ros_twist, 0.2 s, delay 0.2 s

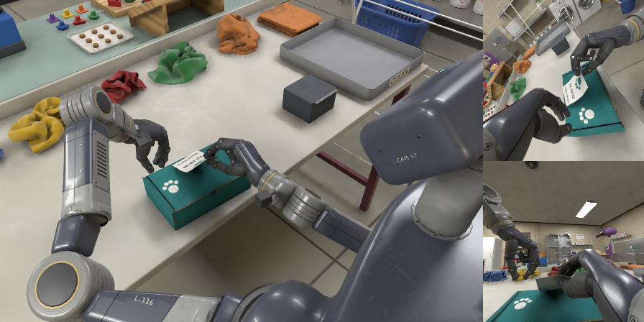R 505 -19 916, 81 43 -41, 58 -43 69, 0, tips 15 47 122, 24 59 125, 6 59 124, -10 43 56, -22 42 51. L 578 85 922, -1 3 -100, -22 97 3, 10, tips 15 -34 125, 23 -59 125, 6 -59 125, -10 -40 66, -22 -39 60. Base. Camera -29 382 1555, 53 -49 -69, -68 -73 0

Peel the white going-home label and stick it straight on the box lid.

right_twist: {linear: {x: -0.007, y: -0.002, z: -0.011}, angular: {x: 0.00, y: 0.00, z: 0.00}}
right_gripper: {position: 0.000}
right_thumb: {thumb_x: 0.000, thumb_y: 0.000, thumb_z: 0.000}
right_index: {index_x: 0.000, index_y: 0.000, index_z: 0.000}
right_middle: {middle_x: 0.000, middle_y: 0.000, middle_z: 0.000}
right_ring: {ring_x: 0.000, ring_y: 0.000, ring_z: 0.000}
right_little: {little_x: 0.000, little_y: 0.000, little_z: 0.000}
left_twist: {linear: {x: 0.000, y: 0.000, z: 0.000}, angular: {x: 0.00, y: 0.00, z: 0.00}}
left_gripper: {position: 0.011}
left_thumb: {thumb_x: 0.000, thumb_y: 0.000, thumb_z: 0.000}
left_index: {index_x: 0.000, index_y: 0.000, index_z: 0.000}
left_middle: {middle_x: 0.000, middle_y: 0.000, middle_z: 0.000}
left_ring: {ring_x: 0.000, ring_y: 0.000, ring_z: 0.000}
left_little: {little_x: 0.000, little_y: 0.000, little_z: 0.000}
cmd_vel: {linear: {x: 0.000, y: 0.000}, angular: {z: 0.00}}
